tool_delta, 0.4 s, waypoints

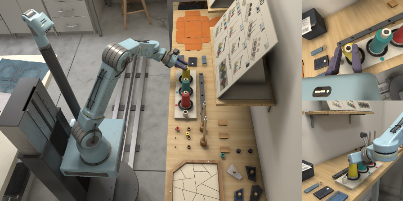R 69 1047 1078, 83 46 -30, -34 0 -94, 26. Base. Camera 1169, -8 77 64, 100 10 0

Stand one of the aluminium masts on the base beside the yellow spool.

R511505496499500501499 B500500500
